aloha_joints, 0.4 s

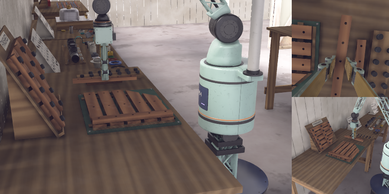R joints 10 31 126 0 22 -7, 619 -101 73, 1 0 -100, -5 -100 0, 35. Torso joints 65. Base. Camera 857 1799 613, -22 -92 -33, -97 23 -1
[0.169, 0.539, 2.206, -0.002, 0.391, -0.117, 0.20, 0.065, 0.000, 0.000, 0.000]

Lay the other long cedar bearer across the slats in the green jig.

[0.048, 0.491, 2.228, 0.000, 0.423, 0.001, 0.00, 0.065, 0.000, 0.000, 0.000]
